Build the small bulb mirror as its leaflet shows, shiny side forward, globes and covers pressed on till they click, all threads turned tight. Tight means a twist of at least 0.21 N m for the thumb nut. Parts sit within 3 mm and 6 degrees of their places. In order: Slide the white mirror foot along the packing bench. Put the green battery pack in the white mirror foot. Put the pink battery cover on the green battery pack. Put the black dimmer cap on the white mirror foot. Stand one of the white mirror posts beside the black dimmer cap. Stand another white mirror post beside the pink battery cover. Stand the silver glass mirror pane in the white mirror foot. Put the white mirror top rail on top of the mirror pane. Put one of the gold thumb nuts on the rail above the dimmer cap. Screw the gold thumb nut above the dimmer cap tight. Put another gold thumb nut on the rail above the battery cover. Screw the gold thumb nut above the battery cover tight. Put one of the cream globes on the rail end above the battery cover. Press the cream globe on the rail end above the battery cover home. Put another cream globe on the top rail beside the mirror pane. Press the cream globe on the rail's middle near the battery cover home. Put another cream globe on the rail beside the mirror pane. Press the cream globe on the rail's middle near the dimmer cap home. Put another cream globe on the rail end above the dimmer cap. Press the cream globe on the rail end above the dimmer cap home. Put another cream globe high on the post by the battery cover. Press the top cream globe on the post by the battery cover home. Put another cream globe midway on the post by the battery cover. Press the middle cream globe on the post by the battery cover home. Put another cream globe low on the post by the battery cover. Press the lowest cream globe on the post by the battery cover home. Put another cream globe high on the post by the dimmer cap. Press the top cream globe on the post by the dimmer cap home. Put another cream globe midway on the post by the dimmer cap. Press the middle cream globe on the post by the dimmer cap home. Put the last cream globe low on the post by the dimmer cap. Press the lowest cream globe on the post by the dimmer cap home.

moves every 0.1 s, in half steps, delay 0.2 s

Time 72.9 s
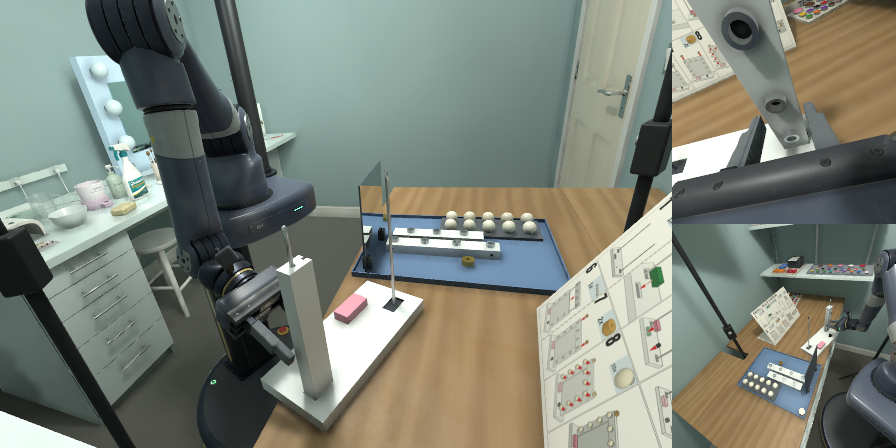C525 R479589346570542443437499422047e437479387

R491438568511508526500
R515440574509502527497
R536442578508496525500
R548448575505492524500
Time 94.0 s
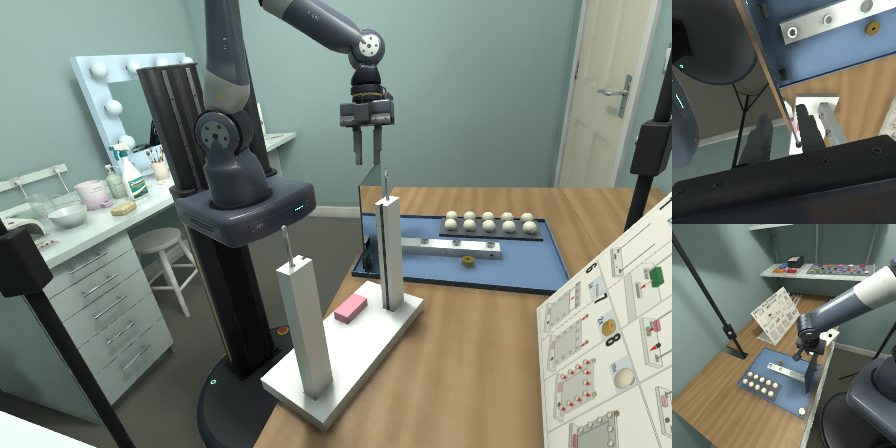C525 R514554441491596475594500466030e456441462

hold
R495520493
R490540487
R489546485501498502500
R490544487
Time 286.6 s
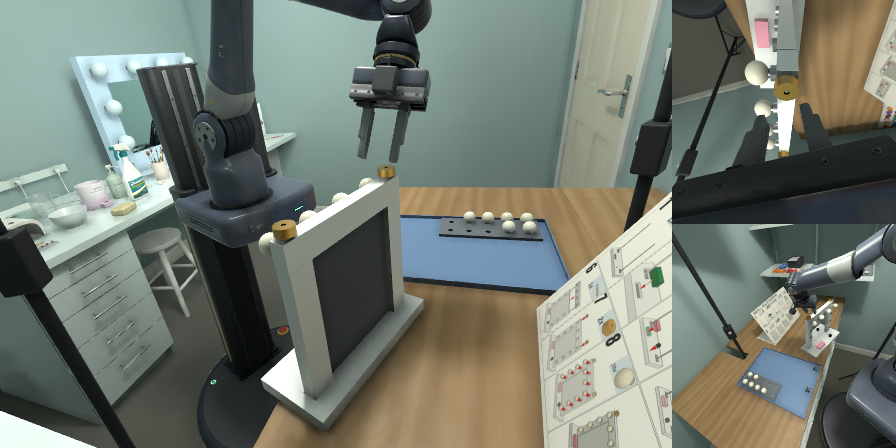C525 R515536385471589464592515463038e466446444

R572534574520482496500
R572536576519482494500
R572540574519482494500
R570542575520482496500
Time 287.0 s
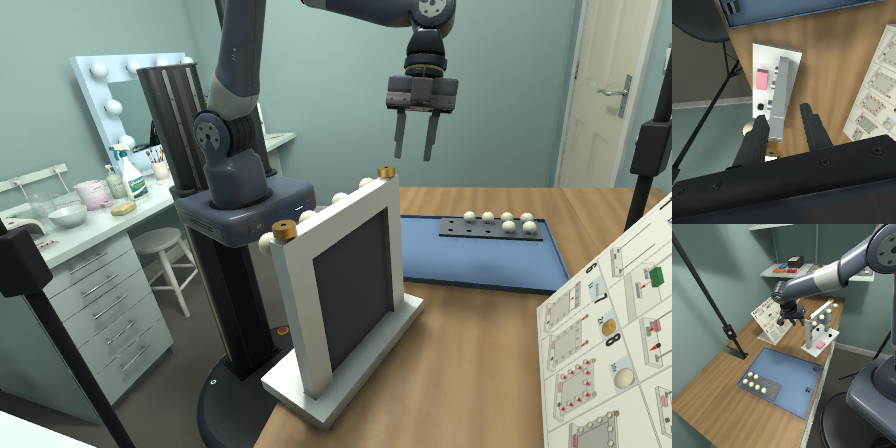C525 R532543403477594474596517479038e475450446

R570544575520480496500
R567546574519480494500
R565550573519482494500
R564550571518482497500
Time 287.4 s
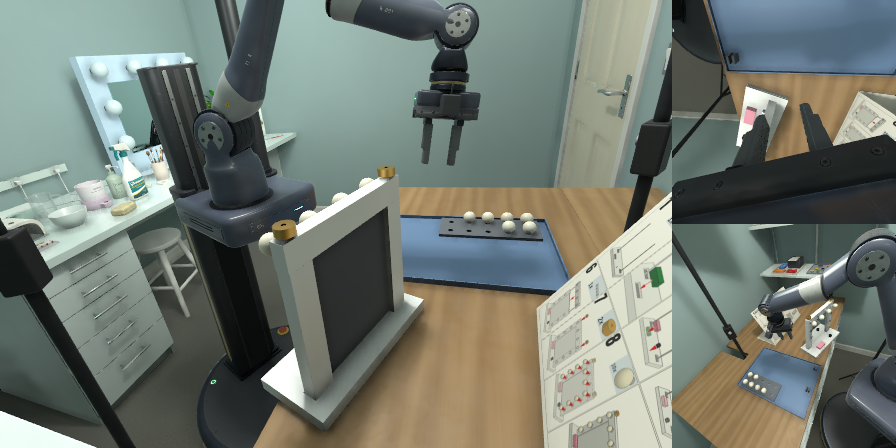C525 R548552419483597485598517495038e485456449

R565554573520482496500
R559556571519482494500
R556558568519482494500
R556562568520482496500
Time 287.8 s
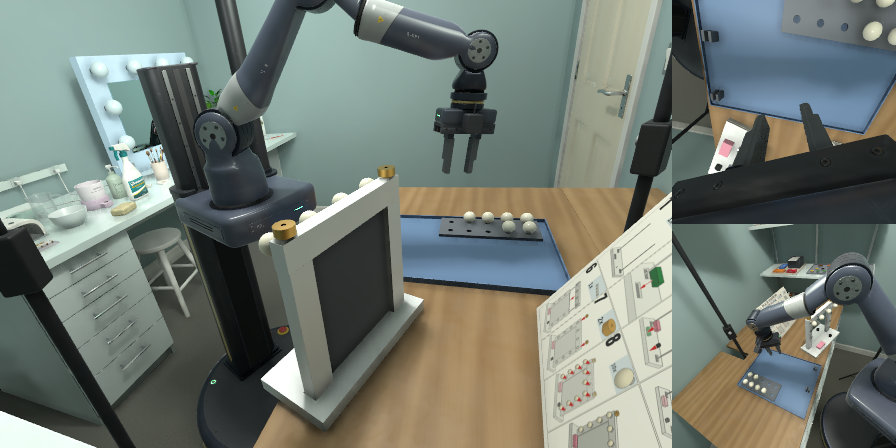C525 R562564436486599497598514511038e497465451

R553568567520482496500
R546572565519482494500
R538576560519482494500
R530576552517482495500
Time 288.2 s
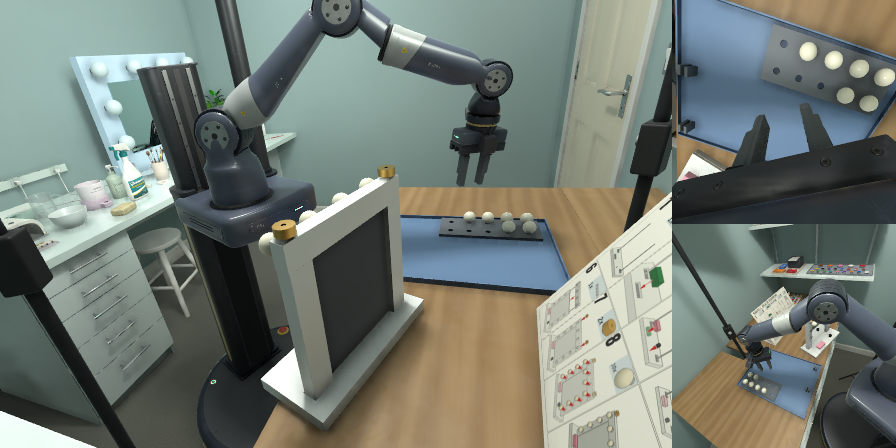C525 R575578451488599510596509527038e508478454

R519570540514486497500
R506554526512490497500
R499532513507494497500
R497512503
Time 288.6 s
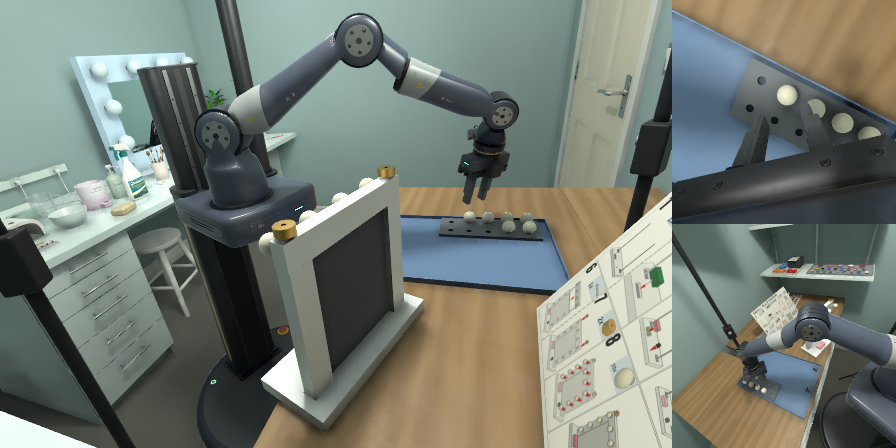C525 R582594463488597520592503540038e516493457

hold
hold
hold
hold
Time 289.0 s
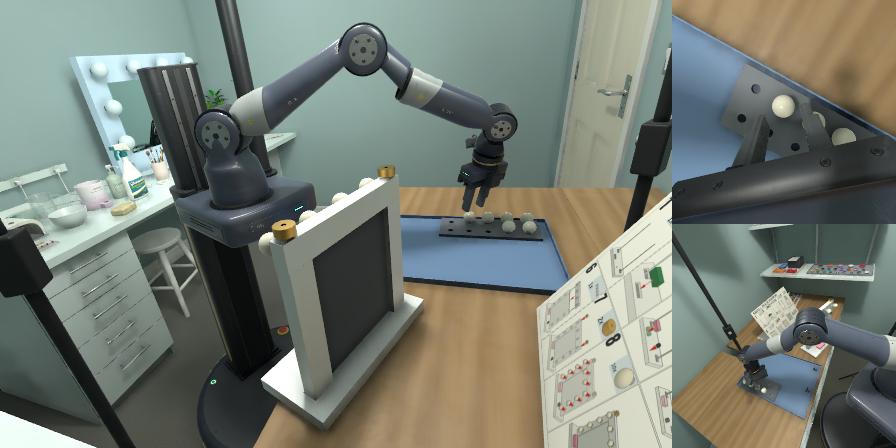C525 R582599465489597523591500542038e517496457

hold
R496496500
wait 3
R494520507500498500500
R492540512
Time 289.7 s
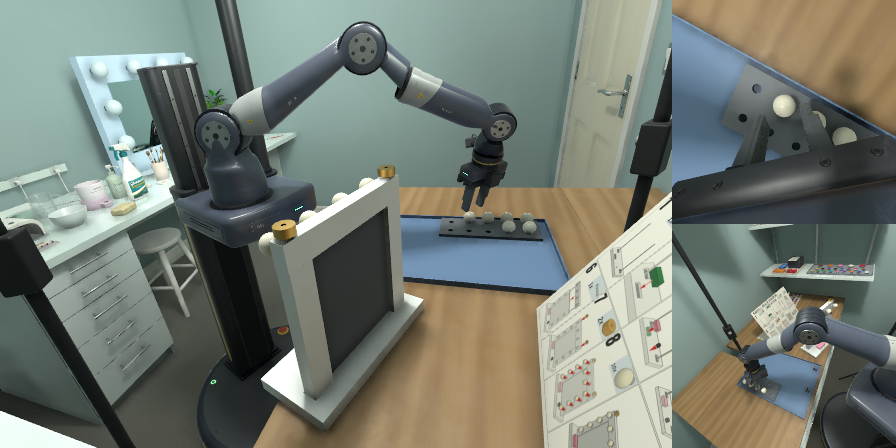C525 R581598465489597523591500542038e517495457

R494544511
R495536509
R495522504
R496506502
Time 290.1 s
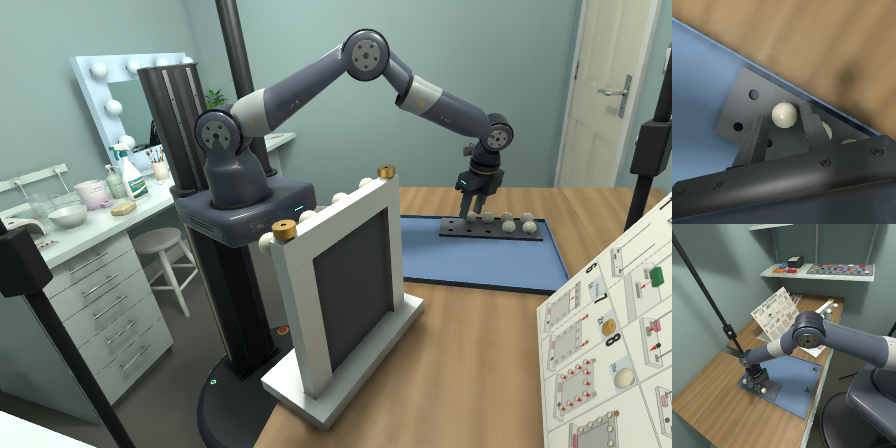C525 R581605467488597523590501543038e518499457

hold
R498496501500500500462
hold
hold
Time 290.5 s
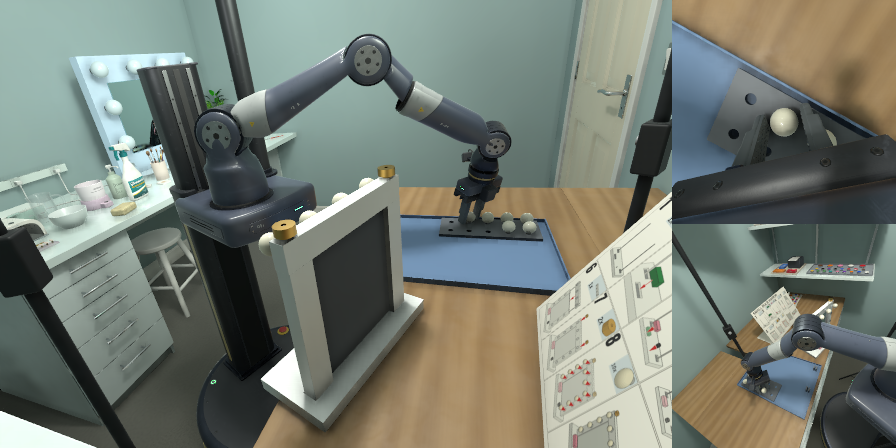C525 R580608467488597523590501543038e519501458

hold
hold
hold
hold
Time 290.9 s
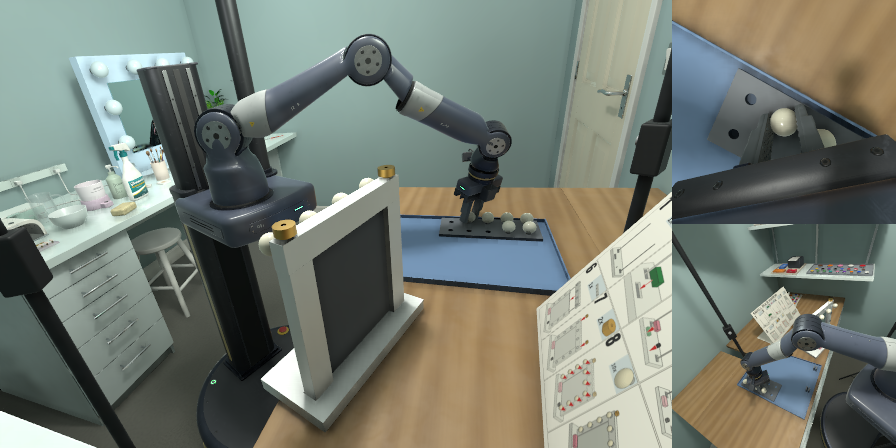C525 R580608467488597523590501543028e519501458

hold
R497470499
R497440499
R496428500498500496500
R492434497498498494500
R481440486491496484500
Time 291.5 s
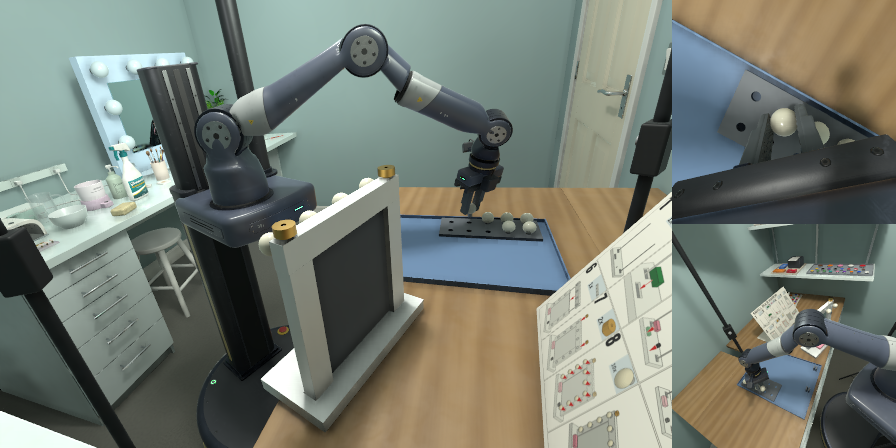C525 R580600467489597523590500543028e517497458

R465448473485494474500
R451456464482492471500
R444464458480492472500
R443472456480492472500
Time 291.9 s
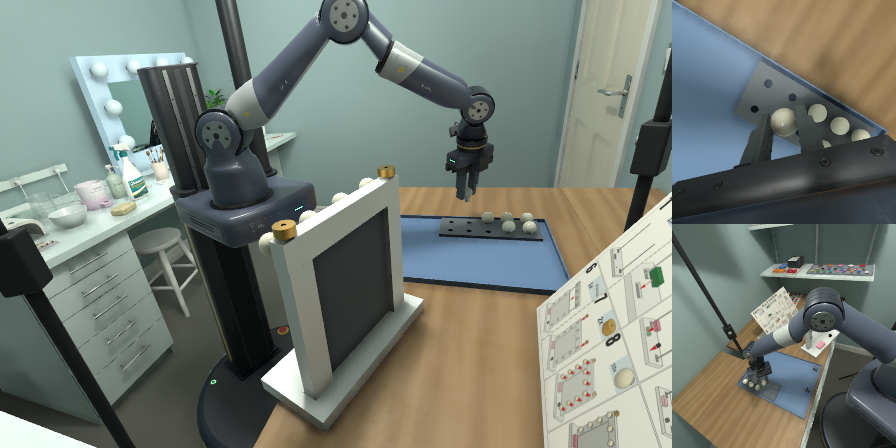C525 R575588463503599515588490546028e509480458

R441474457480490472500
R439478458482490471500
R438478454482490471500
R439480452482490471500
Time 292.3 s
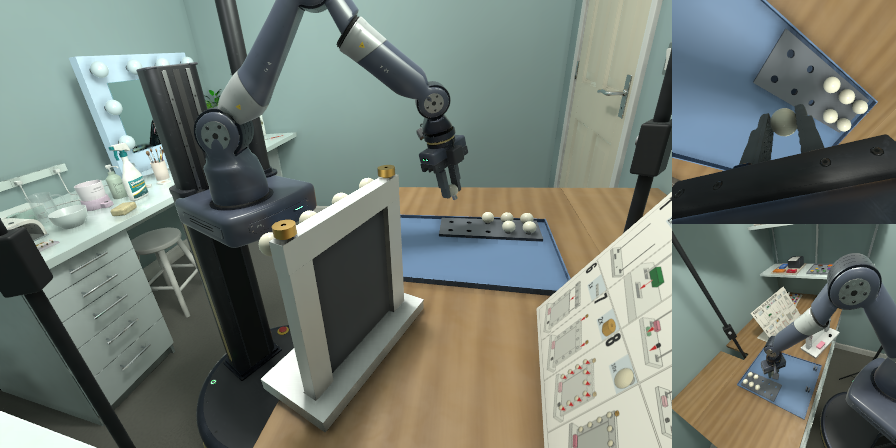C525 R563582454524597502581479554028e495463458

R437482452482490471500
R435482451482492471500
R431480448482492471500
R426480442481494469500
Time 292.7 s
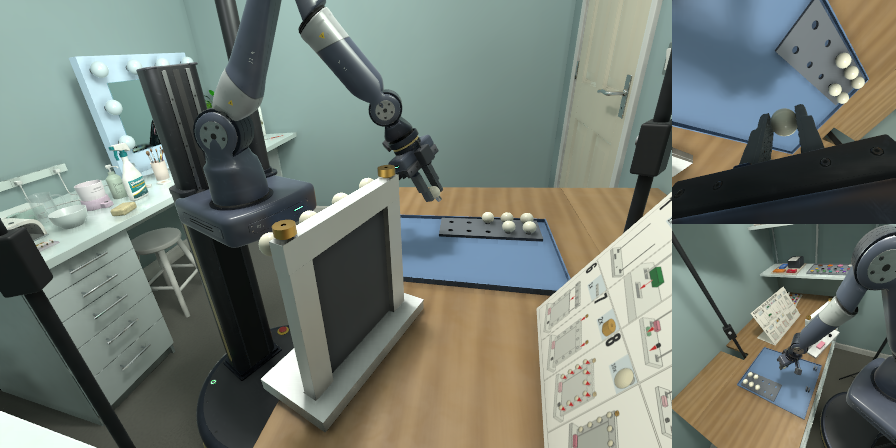C525 R550578443545589492571470564028e483453455

R427482437483496468500
R423482434483502468500
R423482434483506468500
R422482431483510470500
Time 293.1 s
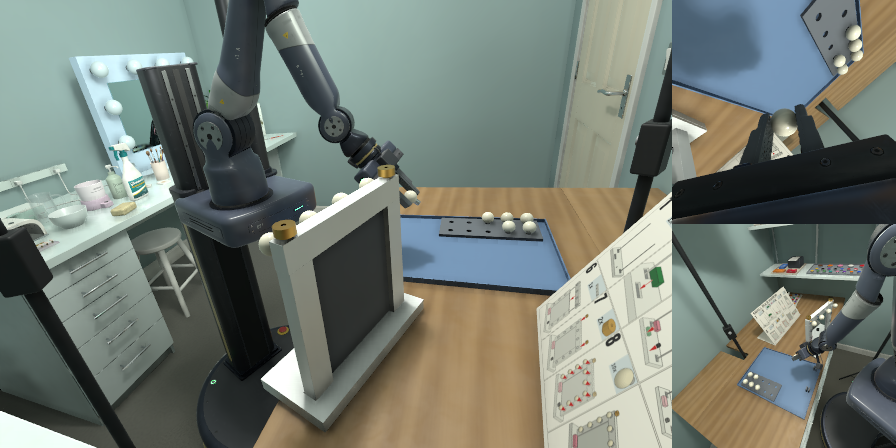C525 R534574431565574484560463571028e474449449

R424482430486514471500
R428484430488518470500
R434486430488520470500
R443486428488522470500
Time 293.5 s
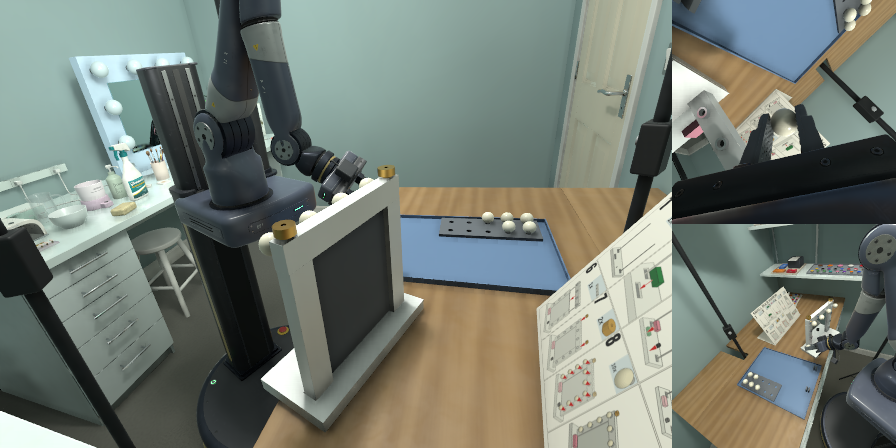C525 R518570416578556471557457570028e472452435

R455488432487520473500
R473490435484516472500
R494492442483510475500
R501496465489504483500
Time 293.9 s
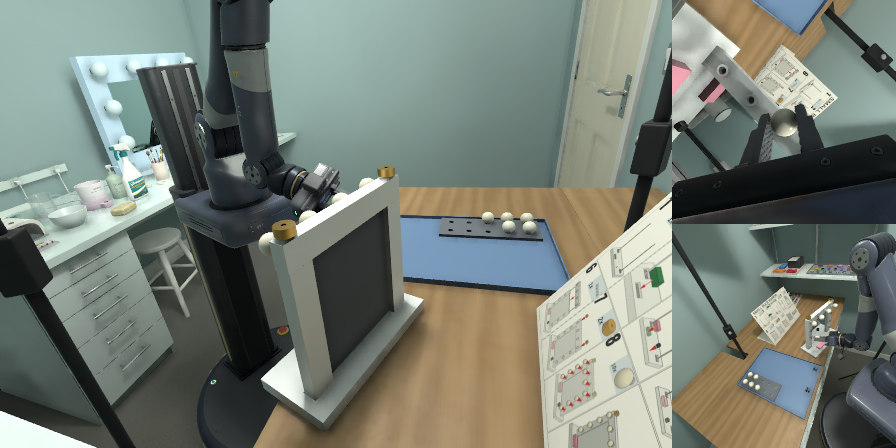C525 R506567402582535455557451566028e470463414

R500498485494502492500
hold
hold
hold
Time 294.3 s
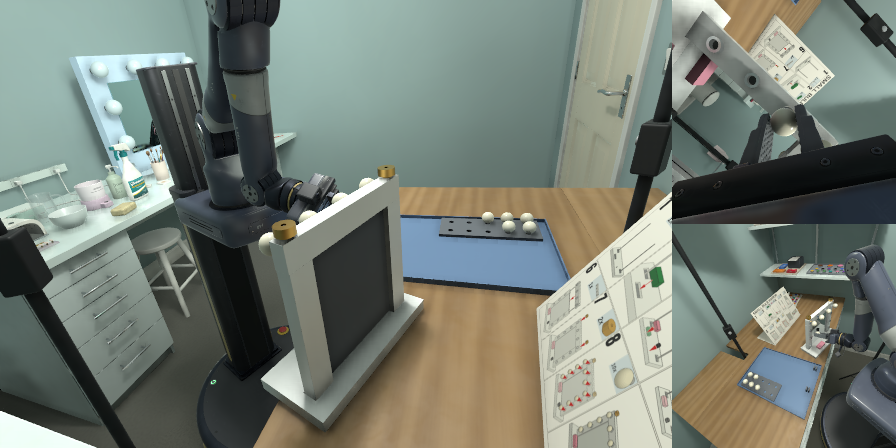C525 R507566395584523450554450568028e470472403

hold
hold
R501500502
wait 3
R508498493
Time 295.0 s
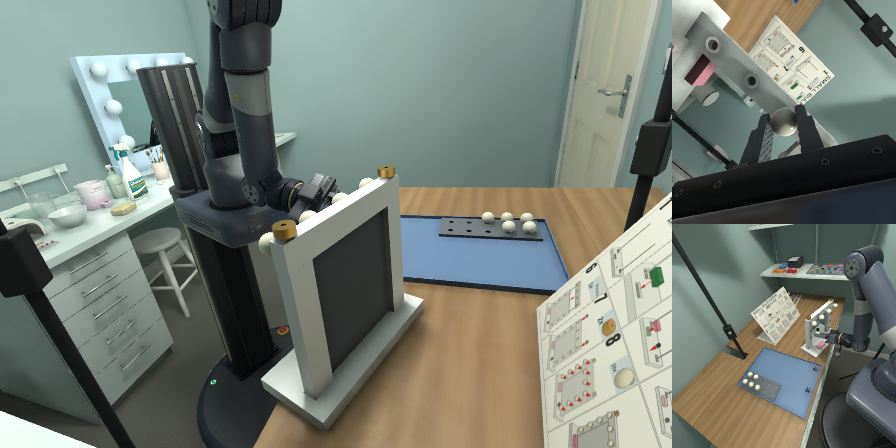C525 R507567395584523450554450568028e471472403

R516496487
R511496491
R504498494
R504500494
R508500493
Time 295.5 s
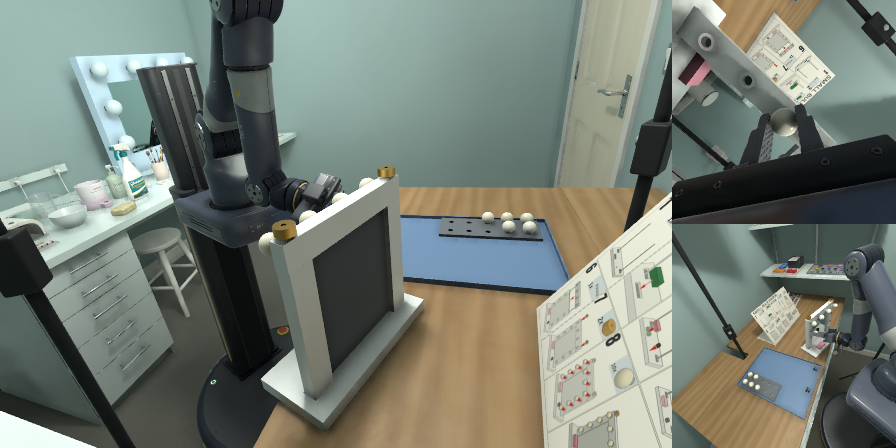C525 R509566393584523450554450568028e471471405

hold
hold
hold
R501500497500500500508
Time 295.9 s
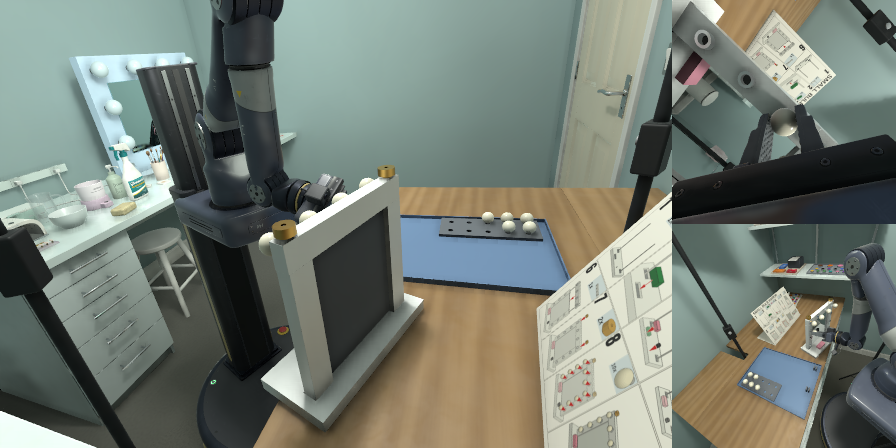C525 R511566392584523450554450568028e472470406

R505500496
R503500497
hold
hold
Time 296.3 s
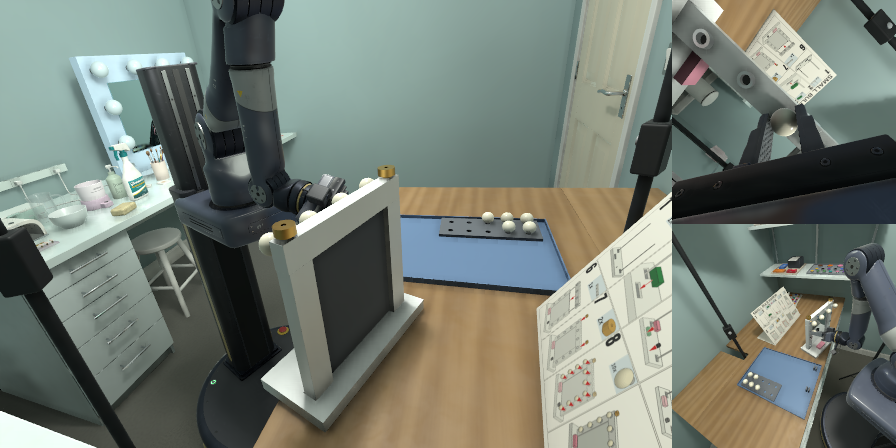C525 R511566391584523450554450568028e472470406

hold
hold
R500500500500500500516
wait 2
R498498501
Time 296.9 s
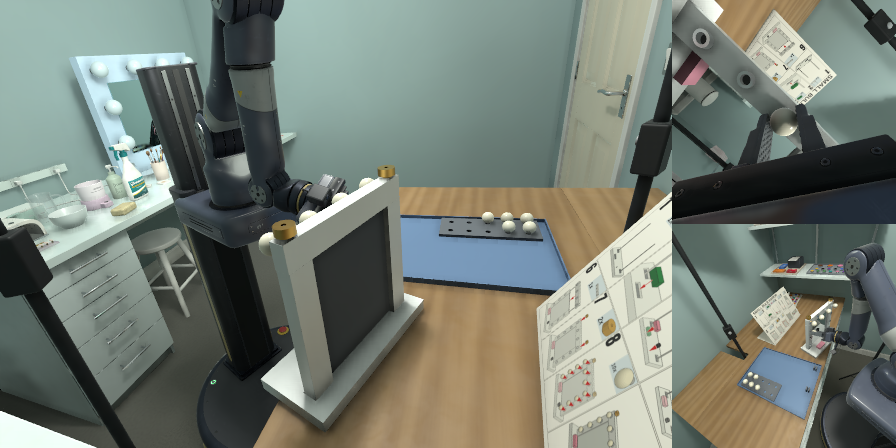C525 R511566391584523450554450568034e472470406

hold
hold
R482496509502500499500
R455488527503500501500
R446486533510502504500
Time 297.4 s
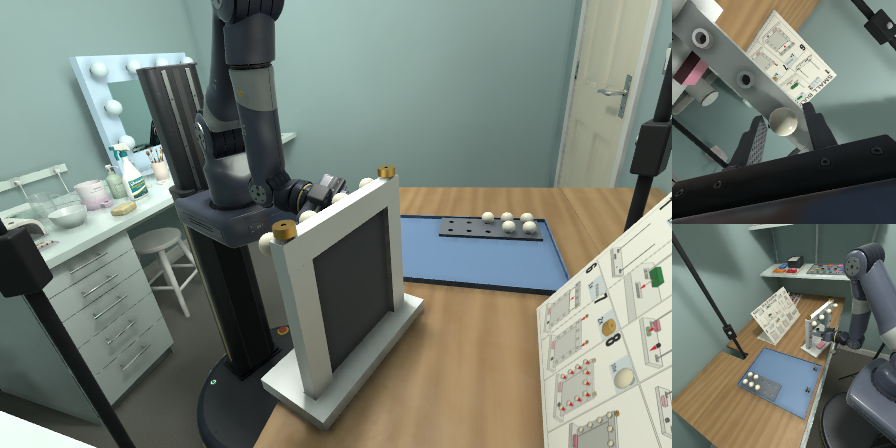C525 R511566391584523450554450568044e472470406

R461492527523502508500
R479494524531502513500
R490490523533502517500
R502486525531500518500
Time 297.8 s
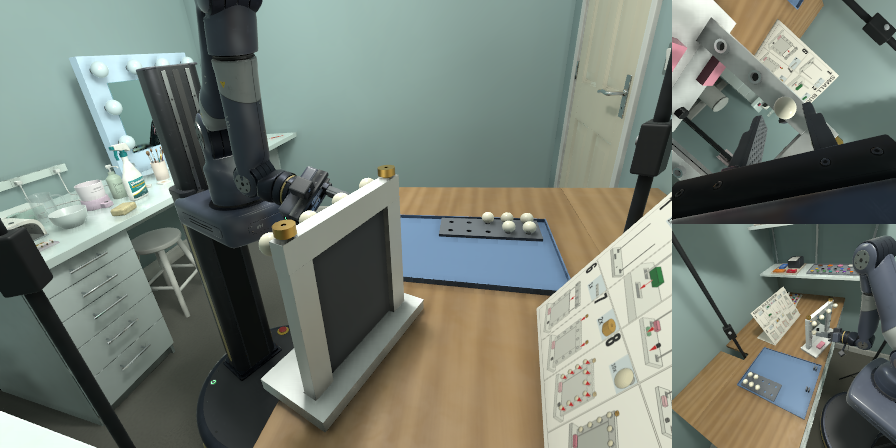C525 R502564397582530452556446562044e464465407

R512484525530500520500
R521484519527502524500
R526486515523506525500
R526490511521510526500
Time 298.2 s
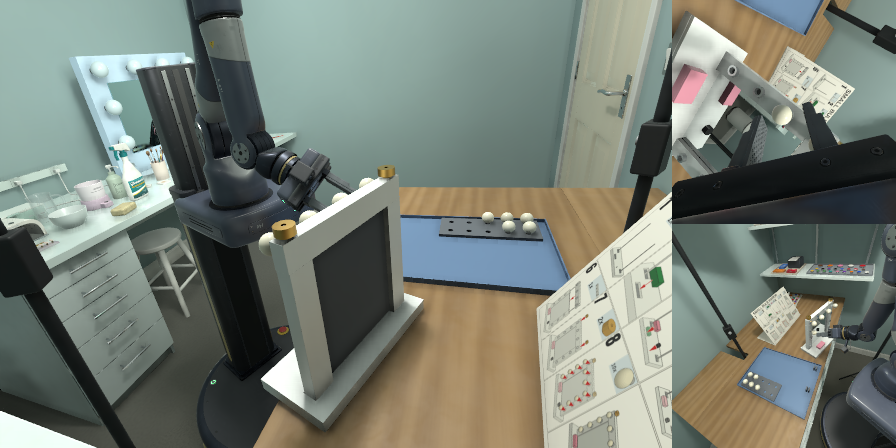C525 R503562402576551461564441549044e455447429

R525492507518514527500
R525490503516518528500
R524492501514520529500
R522494502510522529535
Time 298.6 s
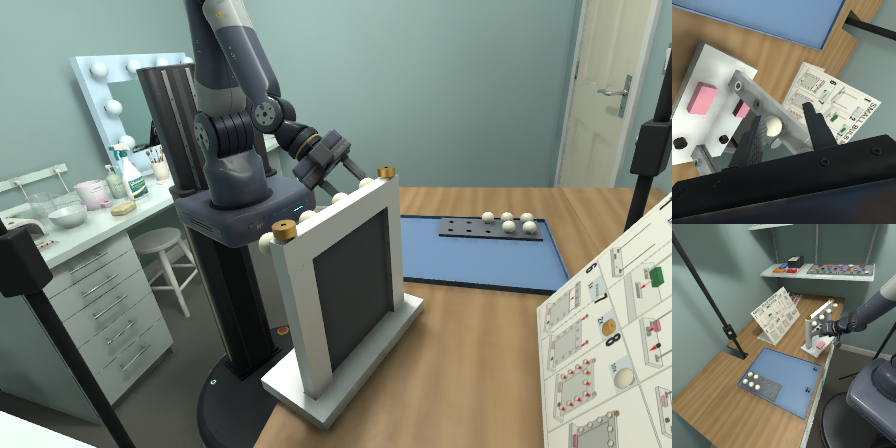C525 R509559405562570465578448534044e448440448

R522496500507526527500
R520496496502528525500
R517496495499528524500
R515494494496530523500
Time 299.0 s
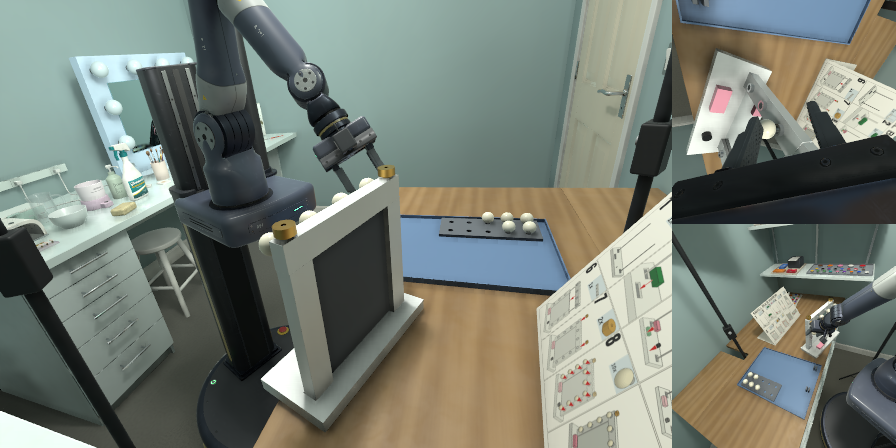C525 R514557405539584462592464516058e449440453

R512496493495530519500
R514498492492530518500
R511498491491530519500
R511498489488530518500
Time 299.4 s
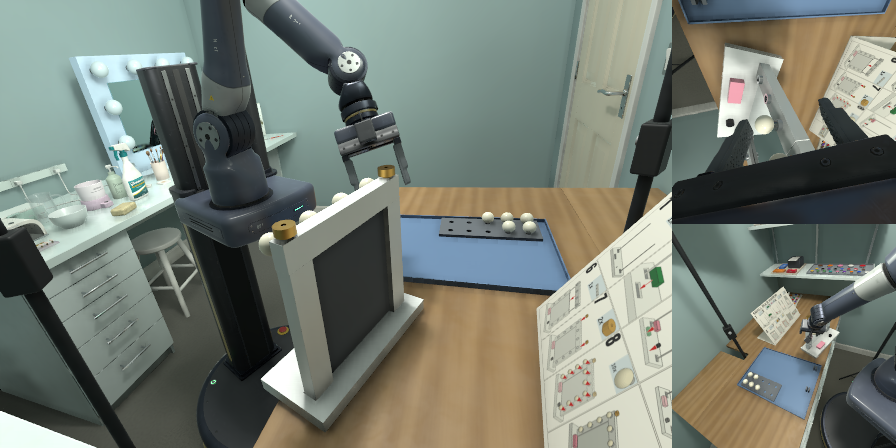C525 R518557404515587454598481495079e457442453

R508500488487530516500
R505502487487530516500
R503502486486530514500
R498504486485530515500
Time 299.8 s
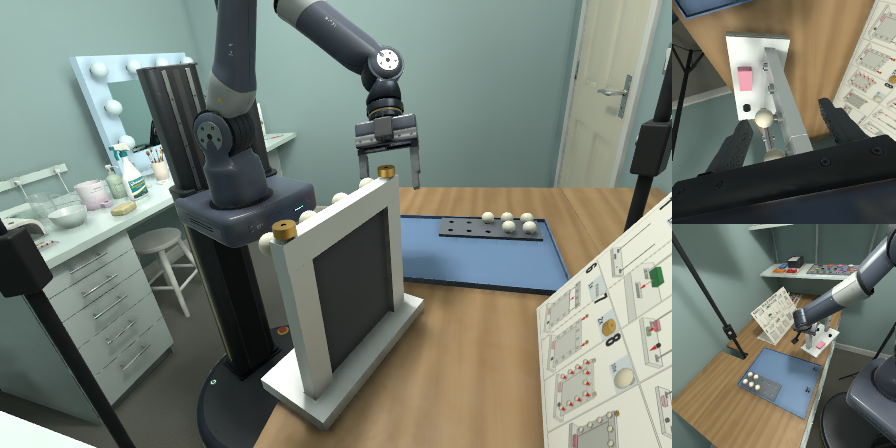C525 R521556402491583445596493474079e469446452

R492506486485528515500
R488506486483528516500
R486506486482528514500
R483510485486522512500
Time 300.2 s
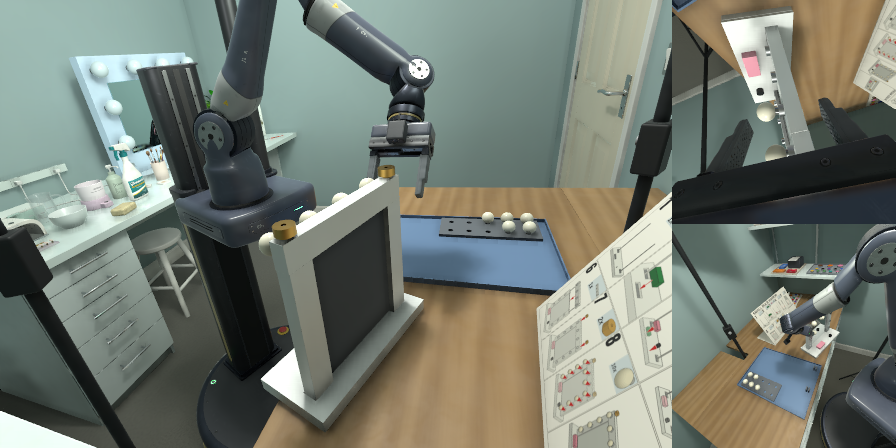C525 R521557399469575441588499453079e481453450

R476520478489516509500
R478522477493510505500
R486510486
R494502496
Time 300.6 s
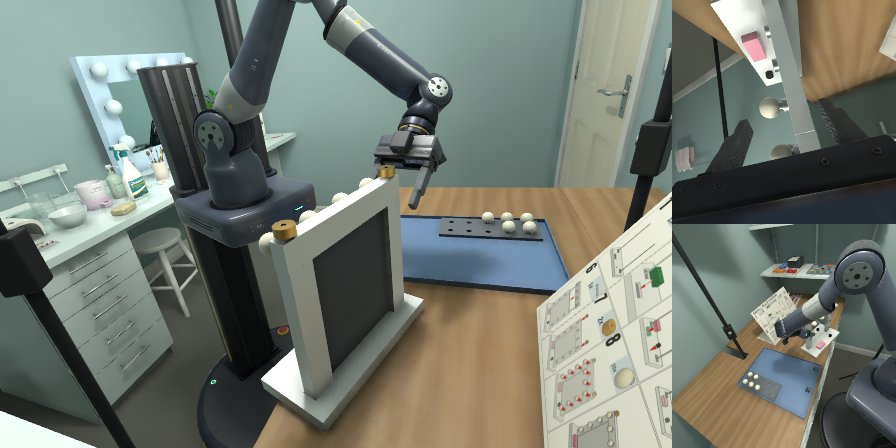C525 R517560395452564440579501438079e490460446

hold
hold
hold
R489510489
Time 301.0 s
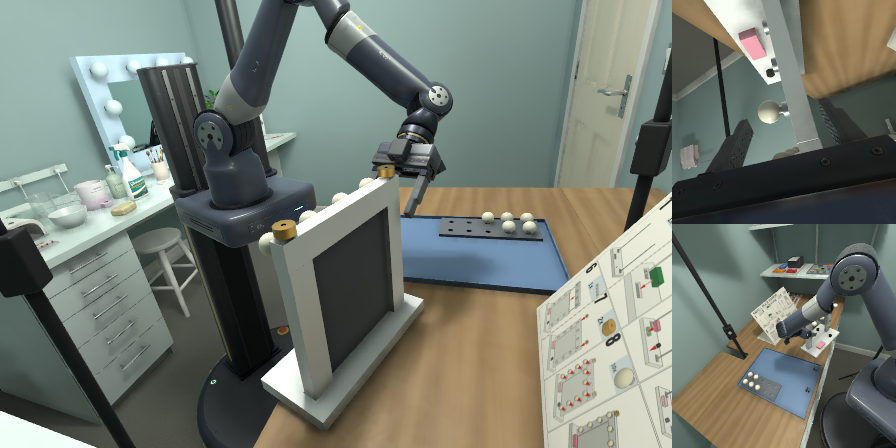C525 R516562393451563440578501437079e491461445

R481520480498500501500
R477524475497500499500
R478522479
R487512488
R492504497500500500472
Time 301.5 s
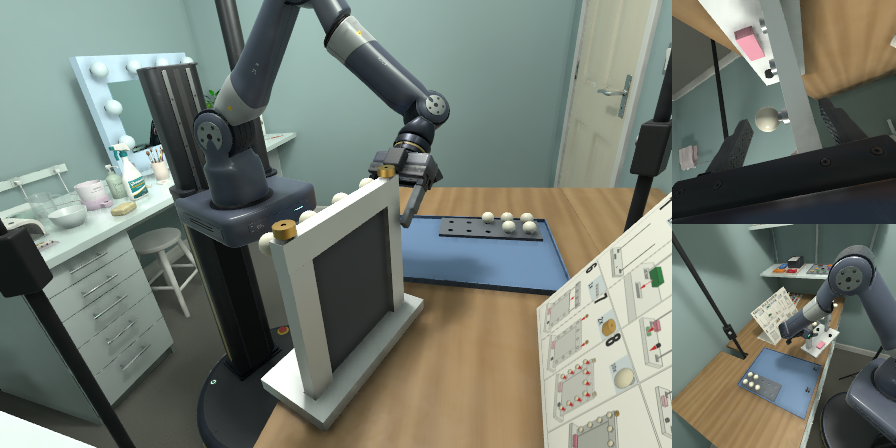C525 R513566389451562439578500437079e491463443

hold
R498498501
hold
hold
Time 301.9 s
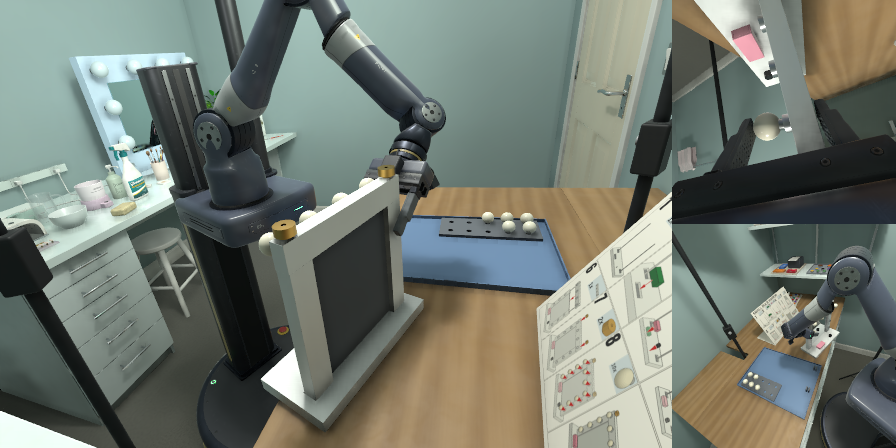C525 R511567388451562439578500437066e491463441

R498498501500502500500
hold
R498498501501500502500
R498496501503500503500
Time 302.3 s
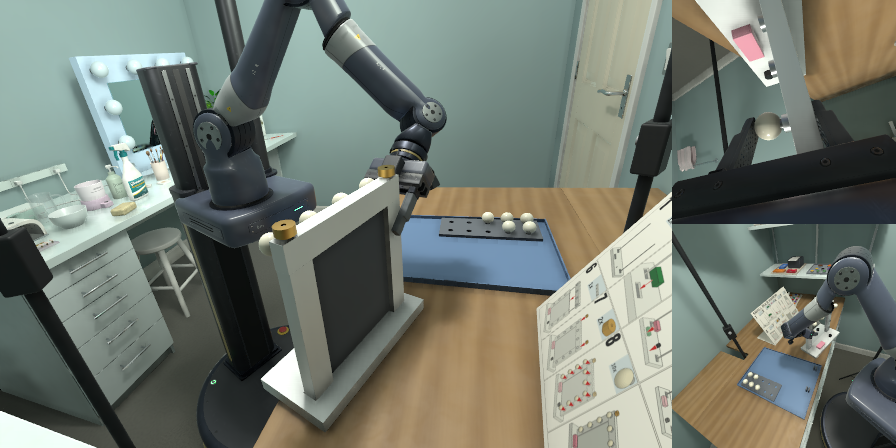C525 R511567388450562440578501437063e492463441

R498496501503500503500
R498496501503500503500
hold
R498496501501500502516
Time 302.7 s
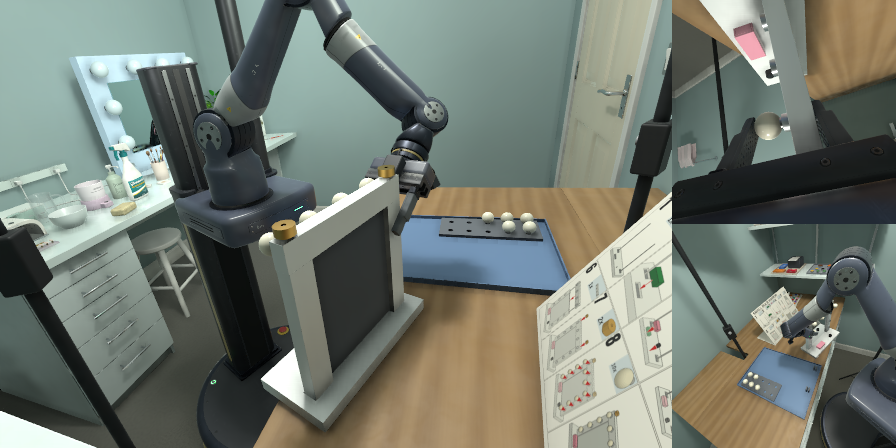C525 R511567388449562440578503437062e492464441

hold
hold
R496500502
hold
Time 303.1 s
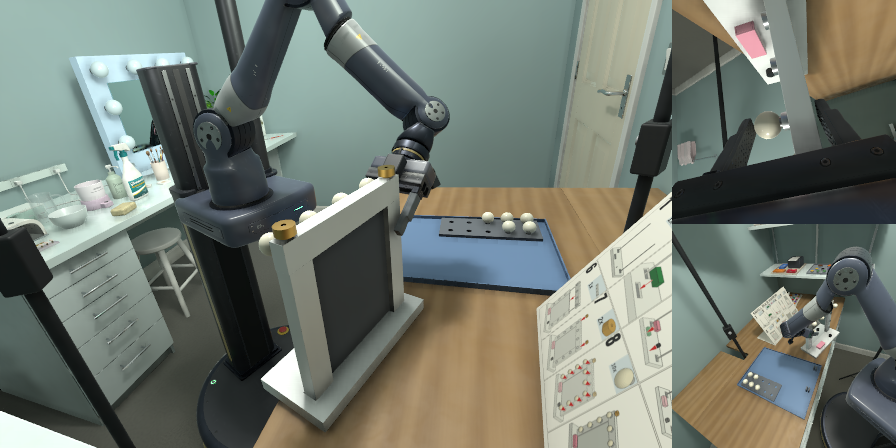C525 R512567388449562441578504437076e492464441

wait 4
R497498499
hold
hold
hold
R515476522
R535452544501502497500
